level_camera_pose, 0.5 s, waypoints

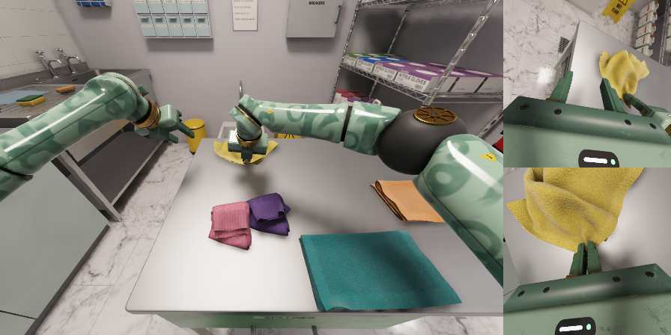R -17 342 458, -6 90 43, 100 9 -4, 5. L -219 268 472, 27 77 57, 95 -32 -2, 50. Base. Head 0 40. Camera 1221, 0 64 77, 100 0 0
R496586365494590543600509496005 L445567368527577557595468498050 B500500500 E500500

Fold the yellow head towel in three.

R506584358484590540599513510003 L451568367528579555595469496050
